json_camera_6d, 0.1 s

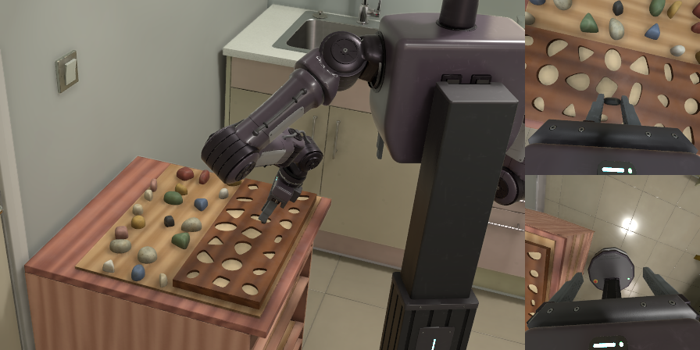R 378 -58 1975, -5 86 51, 99 -1 11, 110. L 7 97 1857, -47 72 52, 19 -49 85, 30. Base. Camera 1915, 5 -86 -51
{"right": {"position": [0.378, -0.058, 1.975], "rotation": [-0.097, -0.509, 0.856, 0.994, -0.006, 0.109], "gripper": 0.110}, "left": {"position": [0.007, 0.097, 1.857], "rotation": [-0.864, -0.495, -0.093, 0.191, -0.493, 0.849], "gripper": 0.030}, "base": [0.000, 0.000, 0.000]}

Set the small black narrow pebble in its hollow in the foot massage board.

{"right": {"position": [0.378, -0.058, 1.975], "rotation": [-0.097, -0.508, 0.856, 0.994, -0.005, 0.110], "gripper": 0.110}, "left": {"position": [0.038, 0.114, 1.840], "rotation": [-0.860, -0.508, -0.047, 0.242, -0.488, 0.839], "gripper": 0.025}, "base": [0.000, 0.000, 0.000]}
